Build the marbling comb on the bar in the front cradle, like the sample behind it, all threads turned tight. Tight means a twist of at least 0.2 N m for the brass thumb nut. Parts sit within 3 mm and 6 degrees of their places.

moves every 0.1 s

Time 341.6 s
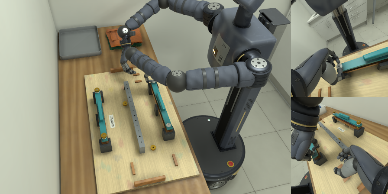C548 R490756537565570470441522423030t515524624i521569625m504569626r487570621l472572609e529695621 L515756512507599486408501460007t517470607i518439609m507456566r490458559l478459554e537697453

hold
hold
L500503500
L500506500
L500506500
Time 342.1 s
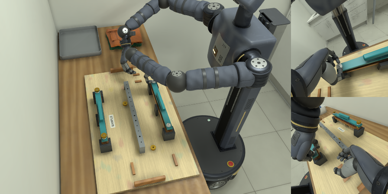C548 R490756537565570470441522423030t515524624i521569625m504569626r487570621l472572609e529695621 L515757512507599486408501460007t517470607i518439609m507456566r490458559l478459554e537698454

L500505500
hold
hold
hold
Lt500499499i500502499
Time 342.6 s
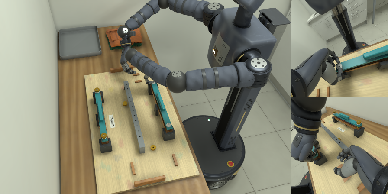C548 R490756537565570470441522423030t515524624i521569625m504569626r487570621l472572609e529695621 L515759512507599486408501460007t517470607i518439609m507456566r490458559l478459554e537699454

Lt500500499i500501500
Lt500502500i500498500
Lt500504501i500497500
Lt500504501i500495500
Lt500501500i499496500m500500504r500501503l500501502
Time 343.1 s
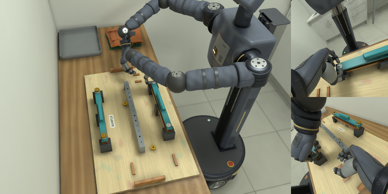C548 R490756537565570470441522423030t515524624i521569625m504569626r487570621l472572609e529695621 L515759512507599486408501460011t517473607i518437609m507456566r490458559l478459554e537699454

Lt500499499i499498499m500500506r500501505l500501504
Lm500500506l500500503
Lr500501503l500500502
Lm500500502r500500502l500500502
Lr500500502
Ll501501502
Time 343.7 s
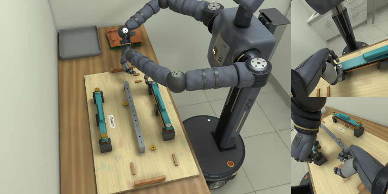C548 R490756537565570470441522423030t515524624i521569625m504569626r487570621l472572609e529695621 L515759512507599486408501460012t517472606i517434608m507456574r490460566l478460559e537699454

hold
L501497500t499505500i499495499
L501492500
L500479498498498500500i500496500
L500461494494494500500e499476492
L500452489489489502500e498467490
